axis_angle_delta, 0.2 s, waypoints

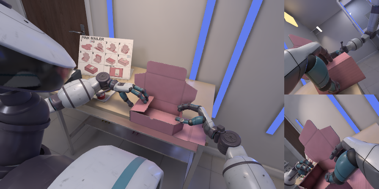R 708 -201 887, -3 98 -21, 98 8 21, 50, tips 21 22 153, 30 91 155, 5 92 155. L 710 31 870, 0 -73 -69, 2 69 -73, 77, tips 21 -10 154, 30 -107 155, 6 -108 154. Base. Camera 43 -249 1445, 76 30 -58, 39 -92 4

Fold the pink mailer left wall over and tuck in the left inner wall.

right position: -0.1 0.2 -1.0; rotation: 0.69 -0.70 -0.19 0.7; gripper: 5.6; thumb: -1.3 -0.6 -0.1; index: 0.0 0.0 -0.1; middle: -0.1 -0.1 0.0
left position: 0.2 0.1 -1.2; rotation: 0.99 0.12 -0.07 0.4; gripper: 7.6; thumb: 0.0 0.0 0.0; index: 0.0 0.1 0.0; middle: 0.0 0.1 0.0
base: 0.0 0.0 0.0
